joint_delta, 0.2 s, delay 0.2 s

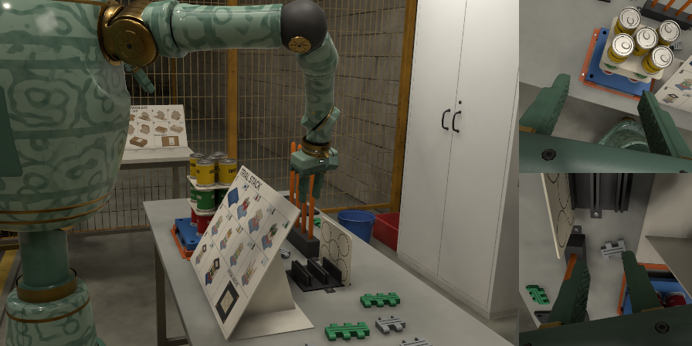R joints 28 97 -68 99 111 -41 -41, 297 -546 222, 23 11 -97, -73 68 -9, 32. L joints 93 22 -85 105 97 -77 -126, 461 -40 462, 34 -45 -83, -80 -60 0, 66. Torso joints 567. Base. Camera -891 -700 563, 95 23 -23, 23 -97 1

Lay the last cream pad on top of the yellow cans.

R479476469417596526512500 B500500500
